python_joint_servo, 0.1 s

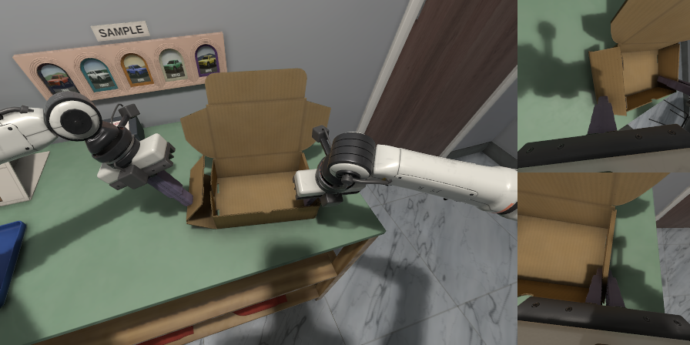R joints 61 41 -79 113 -129 84 -114, 468 -147 783, 31 2 -95, 8 -100 1, 9. L joints 74 54 -82 107 94 -68 54, 446 151 842, 3 -41 -91, 8 -91 41, 0. Torso joints 321. Base. Head -2 50. Camera 147 -3 1285, 64 -2 -77, -4 -100 0
right.servo_j([1.073, 0.713, -1.377, 1.980, -2.258, 1.464, -1.984])
right.gripper.move(0.009)
left.servo_j([1.287, 0.949, -1.430, 1.868, 1.637, -1.184, 0.947])
left.gripper.move(0.000)
torso.move(0.321)
base.move(0.000, 0.000, 0.000)
head.move(-0.037, 0.874)

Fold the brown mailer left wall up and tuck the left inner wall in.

right.servo_j([1.074, 0.708, -1.376, 1.977, -2.255, 1.463, -1.986])
right.gripper.move(0.005)
left.servo_j([1.389, 0.781, -1.469, 1.853, 1.554, -1.341, 1.141])
left.gripper.move(0.001)
base.move(0.000, 0.000, -0.001)
